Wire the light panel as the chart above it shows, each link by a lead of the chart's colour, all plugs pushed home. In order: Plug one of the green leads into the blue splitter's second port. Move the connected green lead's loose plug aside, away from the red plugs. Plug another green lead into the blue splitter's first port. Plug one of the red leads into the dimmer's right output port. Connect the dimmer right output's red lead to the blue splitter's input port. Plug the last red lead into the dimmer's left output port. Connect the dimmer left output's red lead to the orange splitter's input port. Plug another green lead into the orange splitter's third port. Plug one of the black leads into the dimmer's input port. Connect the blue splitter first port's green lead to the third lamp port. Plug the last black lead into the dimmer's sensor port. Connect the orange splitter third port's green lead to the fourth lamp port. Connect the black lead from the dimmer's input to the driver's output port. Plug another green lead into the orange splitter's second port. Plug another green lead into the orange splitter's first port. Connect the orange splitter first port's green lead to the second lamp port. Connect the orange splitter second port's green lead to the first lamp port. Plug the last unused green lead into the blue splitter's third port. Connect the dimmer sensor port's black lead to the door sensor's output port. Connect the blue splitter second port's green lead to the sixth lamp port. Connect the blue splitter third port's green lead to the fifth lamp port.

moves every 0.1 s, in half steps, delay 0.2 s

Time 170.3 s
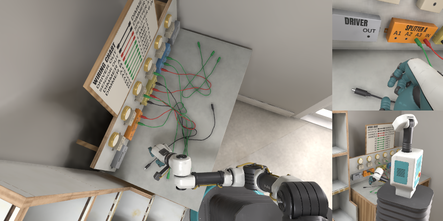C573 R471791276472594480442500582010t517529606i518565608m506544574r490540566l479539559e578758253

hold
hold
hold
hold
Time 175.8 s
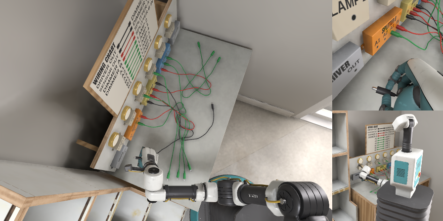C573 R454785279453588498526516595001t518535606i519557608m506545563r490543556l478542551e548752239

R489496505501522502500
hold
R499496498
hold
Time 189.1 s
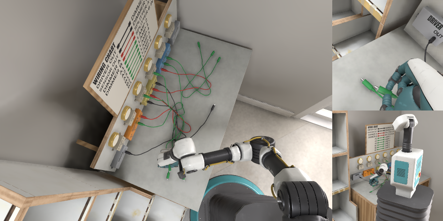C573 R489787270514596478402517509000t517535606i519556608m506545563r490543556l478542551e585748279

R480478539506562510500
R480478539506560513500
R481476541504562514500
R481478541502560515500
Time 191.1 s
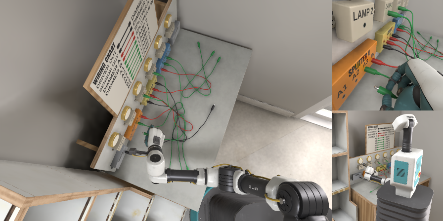C573 R463784307462587530538486591001t517534606i519556608m506545563r490543556l478542551e550751252

hold
hold
hold
hold
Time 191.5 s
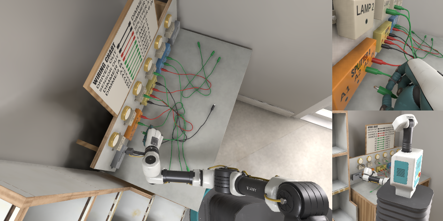C573 R462786308463587532541484590001t517534606i519556608m506545563r490543556l478542551e548750251

hold
R503496498
R505494497
hold
hold
R502496499
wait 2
R492496503500496500500
R481494507500492500500
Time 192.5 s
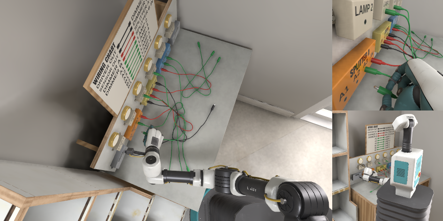C573 R463785308463587532541484590001t517534606i519556608m506545563r490543556l478542551e548750251

R471494511500490500500
R471494511499490498500
R476496511499492498500
R483496506
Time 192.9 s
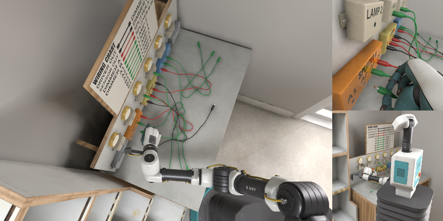C573 R458785309462587530536484592001t517534606i519556608m506545563r490543556l478542551e546749252

R488496503
R489494502
R491490501
R493484500t501507497i501494497
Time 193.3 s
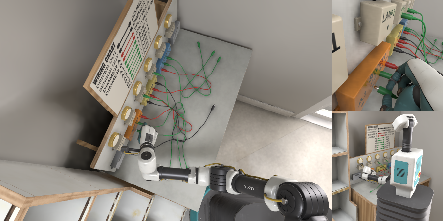C573 R455785310462588529534484593001t517534606i519556608m506545563r490543556l478542551e543747253

R494484502t501508496i501493496
Rt502509495i502492495
Rt502510495i502490494
hold
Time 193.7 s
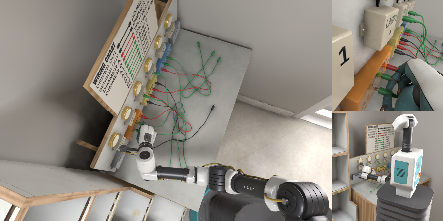C573 R454784311462588529534484593001t516535606i518556608m506545563r490543556l478542551e542747253

R498494497t503511495i502489494
hold
Rt503513494i503487492
R493492497501502502500t504519489i504482487r500500501
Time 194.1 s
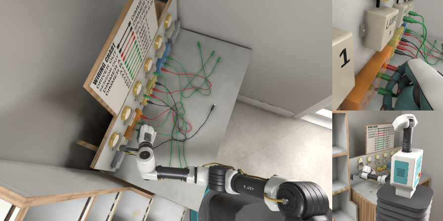C573 R454784311462588529534484593000t516535606i518556609m506545563r490543556l478542551e542747253

R488492496501506502500t504521487i505480485
R483492496501508502500t504522486i505479484
R482492497499506503500
R481492500r500500499
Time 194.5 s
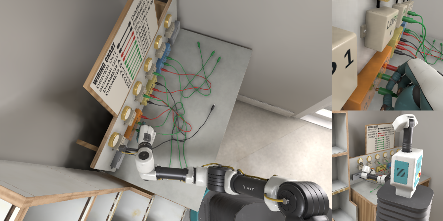C573 R454784311463588531537484591000t516536606i518557609m506545563r490543556l478542551e540745252

R481492503
R481492503501500502500
hold
hold
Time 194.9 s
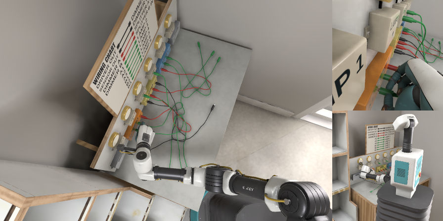C573 R452784311463588531539484591000t515536606i518557609m506545563r490543556l478542551e537744252

hold
R493492497t504512494i503487492
R497492495t500501499i500498499
Rt500498500i500502500
Rt500496500i500504500
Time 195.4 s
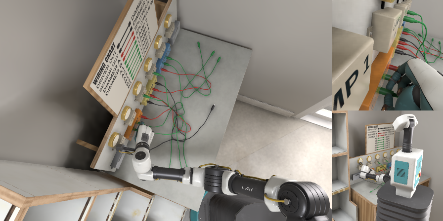C573 R452784311463587531539484591000t515536606i518557609m506545563r490543556l478542551e537744252

Rt500493502i499507499m500499502r500499502l500499501
Rt501496501m500499506r500498504l500498504
Rt502498500m500498507r500499503l501497504
R504494500t502499499m500499507r500499506l501499505
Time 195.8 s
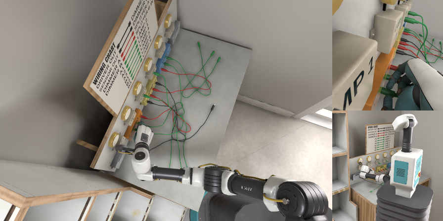C573 R451783311462587531539485591007t515531607i518563609m506544564r490542557l478541551e537744252

R505490497m500500505
R507482496t501499500i500500499m500501504l500500503
R511472491r500500502
R516468488500498500500r500500502l500500502
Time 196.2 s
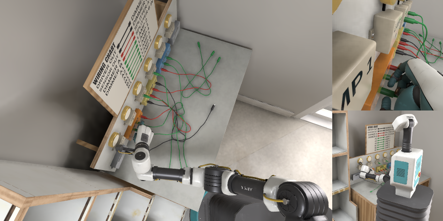C573 R451782311462587531539484591009t517530606i517565608m506543572r490541563l479540557e538744252

R525470484497488502500
R538476481492476503500r500500502
R553482476490458504500r500499501l501500501
R562484468491446501500
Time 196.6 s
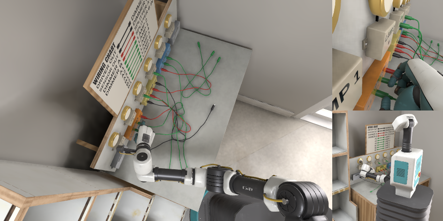C573 R454778309460587528535486593010t517530606i517565608m506543574r490541565l478540559e545748253

R570488461493434500500
R568490457495428496500
R568496454497424492500
R563496453501424490500
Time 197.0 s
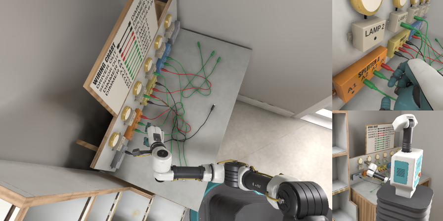C573 R466776302454588508501491600010t517530606i517565608m506544574r490540566l479539560e568755261

R559500451502424489500
R554504451505424485500
R553508452506426484500
R550510452505426482500
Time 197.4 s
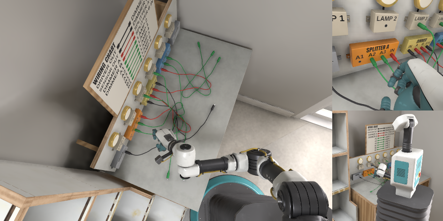C573 R479776292463592486448492585010t517530606i517565608m506544574r490540566l479539560e589750274

R549514450504426483500
R547518451504426483500
R547524451504426483500
R548526453500426486500
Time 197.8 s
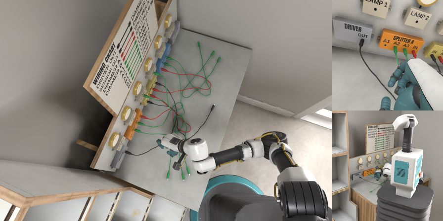C573 R489779282483596476414497551010t517530606i517565608m506544574r490540566l479539560e599739289

R548534453497424488500
R548538456493426493500
R539542461490438499500
R531540471488450503500
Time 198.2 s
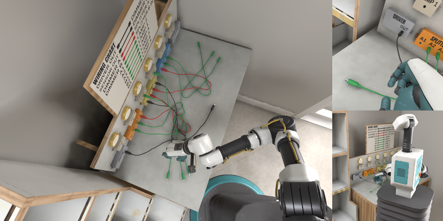C573 R498784274501596473401504512010t517530606i517565608m506544574r490540566l479539560e602729298

R519534481487468506500
R508524490489480505500
R502514496
R499506498497496502500
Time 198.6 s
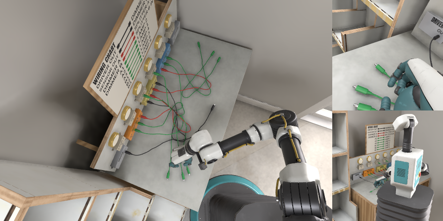C573 R504792268508594467402502482010t517530606i517565608m506544574r490540566l479539560e602727300

hold
hold
hold
hold
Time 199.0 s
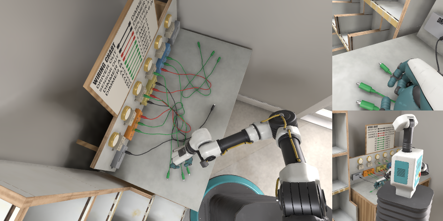C573 R504793268507593465402500479010t517530606i517565608m506544574r490540566l479539560e601728300

hold
R496498498
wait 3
R501502490500514500500
R503506482500530500500
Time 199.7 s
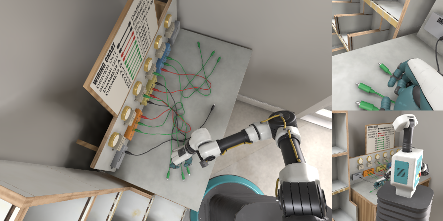C573 R504793268507593465402500479010t517530606i517565608m506544574r490540566l479539560e601728299

R504508476500540500500
R504506476500540500500
R504506476500540500500
R503506475500540500500
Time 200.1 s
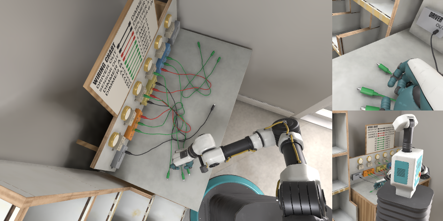C573 R504795265499593464400500503010t517530606i517565608m506544574r490540566l479539560e607735290

R503508475500540500500
R503508475502540499500
R504508476502540499500
R502508477500538500500
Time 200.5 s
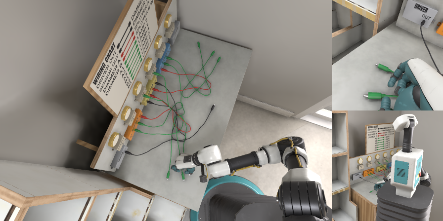C573 R505796261491593465403500525010t517530606i517565608m506544574r490540566l479539560e613745273

R499514484500526500500
R499520491
R499520498
R498516501
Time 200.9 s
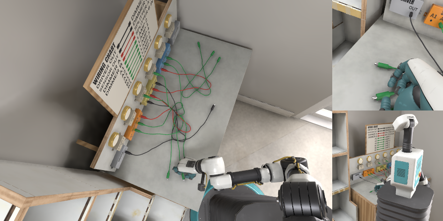C573 R505799258485593467409500543010t517530606i517565608m506544574r490540566l479539560e615750258

R497512499
R498506497
hold
hold
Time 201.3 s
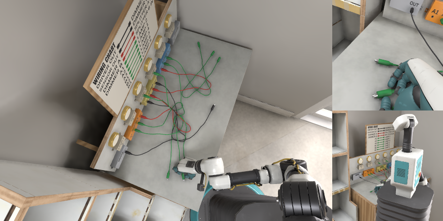C573 R505802258485593467409500542010t517530606i517565608m506544574r490540566l479539560e614751257

Rt500504500i500495500
hold
hold
Ri500495500
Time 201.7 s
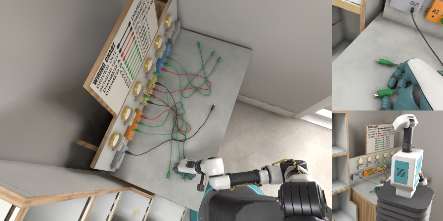C573 R505802258485593467409500542006t517532606i518562608m506544574r490540566l479539560e614751257

Rt500502500i501495500
Rt500500501i500500501
Rt500501499i500498499m500500499r500500499l500500499
R499502498t501505497i501495497m500500497r500500497l500500497
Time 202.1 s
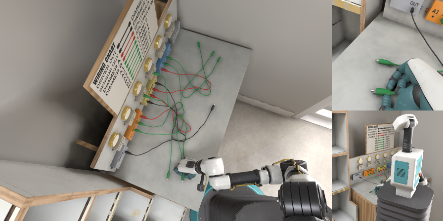C573 R505802258485593467409500542003t518533606i518559608m506544574r490540566l479539560e614751257

Rt501507496i502492495
Rm500500497r500500497
Rt500509497i501493497m500500497r500500497l501500498
Rm500500497l501501498
